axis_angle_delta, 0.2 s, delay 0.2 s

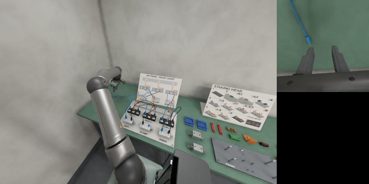R 477 -516 158, 26 3 -97, -7 100 1, 33. Base. Head -67 39. Camera -33 71 729, 31 -71 -63, -92 -40 0

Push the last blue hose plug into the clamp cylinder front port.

position: 4.0 -5.2 -6.4; rotation: 0.05 -1.00 -0.02 22.0
base: 0.0 0.0 0.0
